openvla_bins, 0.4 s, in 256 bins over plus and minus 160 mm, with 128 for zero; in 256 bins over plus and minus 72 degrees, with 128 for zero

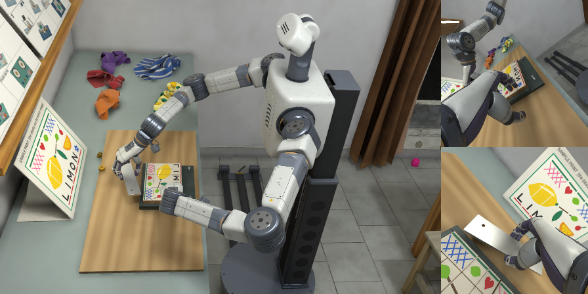R -351 103 1717, -8 79 61, -93 16 -33, 42, tips 15 17 125, 23 74 126, 6 74 125, -10 41 57, -21 41 52. L -156 203 1588, -10 60 79, 6 80 -60, 58, tips 15 -10 124, 24 -83 126, 6 -84 126, -10 -40 66, -21 -39 59. Base. Camera 2029, 7 -79 -61

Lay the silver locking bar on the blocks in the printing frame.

147 128 130 131 97 105 69 128 135 126 128 124 127 127 124 127 128 129 127 128 128 128 128 128 128 128 128 128 154 128 128 128 128 128 128 128 128 128 128 128 128 128 128 128 128 128 128
